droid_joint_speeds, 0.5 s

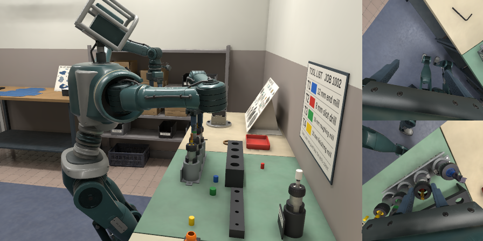R joints 97 51 -90 124 -83 92 -51, 365 -174 153, 0 0 -100, 83 56 0, 40. L joints -27 127 41 126 122 -78 54, 341 239 231, 0 0 -100, 0 -100 0, 110. Torso joints 396. Base. Camera -183 -1179 512, 41 87 -27, 90 -43 0

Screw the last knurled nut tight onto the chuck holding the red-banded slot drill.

[-0.06, 0.00, -0.03, 0.00, -0.07, -0.04, 0.00, 0.72, 0.00, 0.00, 0.00, 0.00, 0.00, 0.00, 0.00, 0.00, 0.000, 0.000, 0.000, 0.000]
